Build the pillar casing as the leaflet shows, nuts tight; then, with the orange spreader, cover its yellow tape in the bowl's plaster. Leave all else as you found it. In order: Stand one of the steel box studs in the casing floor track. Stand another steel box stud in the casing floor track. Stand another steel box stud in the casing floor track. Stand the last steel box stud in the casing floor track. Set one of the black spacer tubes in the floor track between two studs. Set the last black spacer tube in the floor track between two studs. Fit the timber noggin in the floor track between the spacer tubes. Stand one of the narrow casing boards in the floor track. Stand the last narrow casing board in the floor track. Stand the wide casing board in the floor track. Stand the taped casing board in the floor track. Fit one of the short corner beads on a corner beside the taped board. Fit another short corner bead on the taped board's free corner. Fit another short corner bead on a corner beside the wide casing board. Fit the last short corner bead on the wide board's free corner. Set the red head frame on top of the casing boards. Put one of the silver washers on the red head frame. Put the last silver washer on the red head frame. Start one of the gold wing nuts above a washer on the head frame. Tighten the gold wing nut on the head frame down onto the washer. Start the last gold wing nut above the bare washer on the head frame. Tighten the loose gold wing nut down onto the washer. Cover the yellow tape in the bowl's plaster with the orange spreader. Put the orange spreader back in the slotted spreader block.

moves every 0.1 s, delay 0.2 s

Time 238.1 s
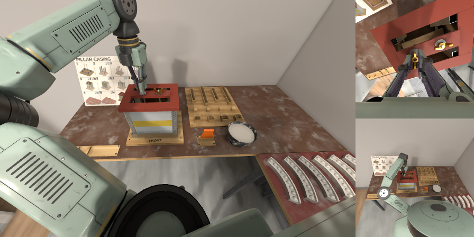C547 R463568360500600500595500469013e426533282 E483547

R500504500
R500508500
R500510500
R500509500
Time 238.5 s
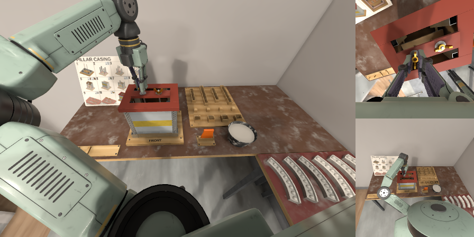C547 R463568361500600500595500469013e426533282 E483547

R500505500
hold
R500503500
hold
R500503500500504500500
R500503500500522500500
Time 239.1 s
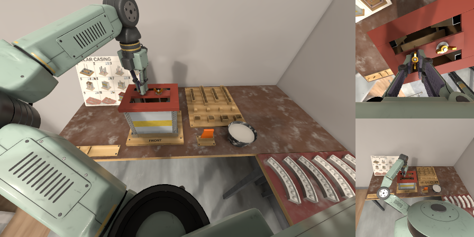C547 R463571361500600500595500469013e425535282 E483547

R500503500499542500500
R500503500499552500500
R500503500500555500500
R500503500500554500500
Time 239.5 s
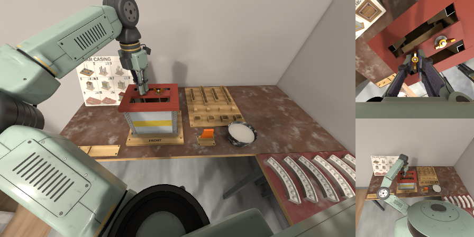C547 R463571361500600500581500442013e424538284 E483547

R500503500499554500500e499506504
R500503500499554501500
R500503500500554501500e500501500
R500503500499554500500e500500499
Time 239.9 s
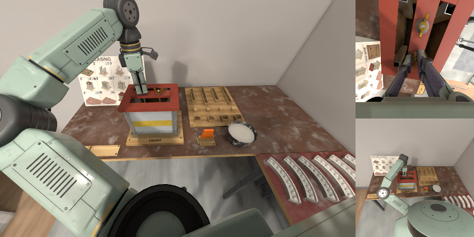C547 R463571361500600501524501403013e423543287 E483547

R500503500499555500500e500498498
R500503500499555500500e499501499
R500503500500556500500e499503501
R500503500500555500500e500500500
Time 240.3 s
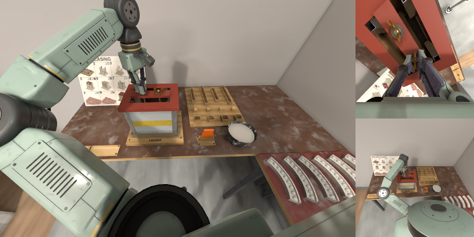C547 R463571361500600500441500420013e423543287 E483547

R500503500499550501510
R500503500499533501509
R500503500500512500500
hold
